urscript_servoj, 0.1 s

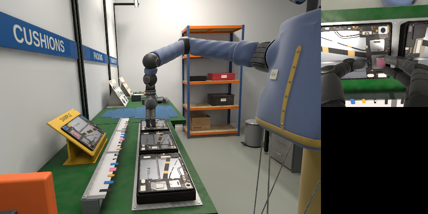R joints 112 54 -120 116 -74 6 65, 668 -356 847, 0 -1 -100, 10 100 -1, 44, tips 0 -34 158, 15 32 160, -15 32 160. Torso joints 602. Base. Camera 692 769 1163, -7 -98 -18, -100 7 -3
servoj([1.9552, 0.9456, -2.0945, 2.0322, -1.2961, 0.0974, 1.1419])
rq_move(182)
set_thumb([0.000, -0.034, 0.158])
set_index([0.015, 0.032, 0.160])
set_middle([-0.015, 0.032, 0.160])
set_torso([0.602])
set_base([0.000, 0.000, 0.0000])

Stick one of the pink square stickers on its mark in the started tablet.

servoj([1.9551, 0.9498, -2.0953, 2.0322, -1.2970, 0.0961, 1.1377])
rq_move(177)
set_thumb([0.000, -0.036, 0.158])
set_index([0.015, 0.034, 0.160])
set_middle([-0.015, 0.034, 0.160])
set_base([0.000, 0.000, 0.0003])
